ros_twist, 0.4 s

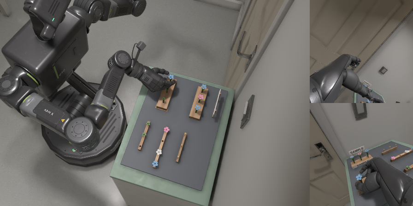R 475 173 86, 32 69 -65, 91 -41 1, 17, tips 15 24 124, 16 70 125, 6 44 74, -10 40 66, -21 39 59. L 285 396 291, 69 -72 -9, -72 -67 -21, 96, tips 15 12 123, 21 -106 124, 4 -106 125, -13 -107 122, -28 -104 102. Base. Camera 745 -391 1240, -21 35 -92, 85 53 1

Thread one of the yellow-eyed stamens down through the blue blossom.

right_twist: {linear: {x: -0.001, y: -0.033, z: 0.026}, angular: {x: 0.00, y: 0.00, z: 0.00}}
right_gripper: {position: 0.016}
right_thumb: {thumb_x: 0.000, thumb_y: 0.006, thumb_z: 0.000}
right_index: {index_x: 0.000, index_y: 0.000, index_z: 0.000}
right_middle: {middle_x: 0.000, middle_y: 0.000, middle_z: 0.000}
right_ring: {ring_x: 0.000, ring_y: 0.000, ring_z: 0.000}
right_little: {little_x: 0.000, little_y: 0.000, little_z: 0.000}
left_twist: {linear: {x: 0.000, y: 0.000, z: 0.000}, angular: {x: 0.00, y: 0.00, z: 0.00}}
left_gripper: {position: 0.096}
left_thumb: {thumb_x: 0.000, thumb_y: 0.000, thumb_z: 0.000}
left_index: {index_x: 0.000, index_y: 0.000, index_z: 0.000}
left_middle: {middle_x: 0.000, middle_y: 0.000, middle_z: 0.000}
left_ring: {ring_x: 0.000, ring_y: 0.000, ring_z: 0.000}
left_little: {little_x: 0.000, little_y: 0.000, little_z: 0.000}
cmd_vel: {linear: {x: 0.000, y: 0.000}, angular: {z: 0.000}}
